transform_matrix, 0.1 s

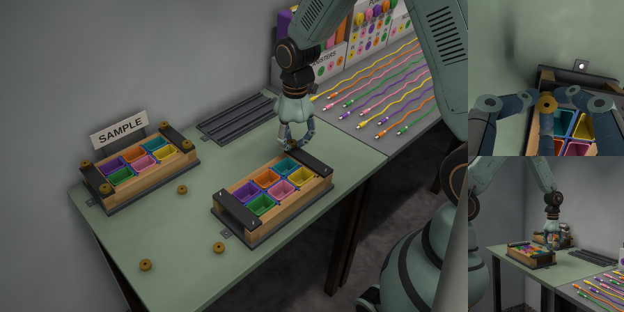R 397 -38 865, 0 0 -100, -94 33 0, 18, tips 0 -16 145, 15 9 146, -15 9 145. Base. Camera -93 534 1496, 59 -46 -67, -65 -76 -5
matrix: -0.328 -0.945 -0.004 0.397 -0.945 0.328 -0.002 -0.038 0.004 0.003 -1.000 0.865; gripper: 0.018; thumb: 0.000 -0.016 0.145; index: 0.015 0.009 0.146; middle: -0.015 0.009 0.145
base: 0.000 0.000 0.000

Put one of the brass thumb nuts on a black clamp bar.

matrix: -0.328 -0.945 -0.003 0.397 -0.945 0.328 -0.002 -0.038 0.003 0.002 -1.000 0.860; gripper: 0.021; thumb: 0.000 0.012 0.127; index: -0.019 -0.011 0.117; middle: 0.019 -0.011 0.116
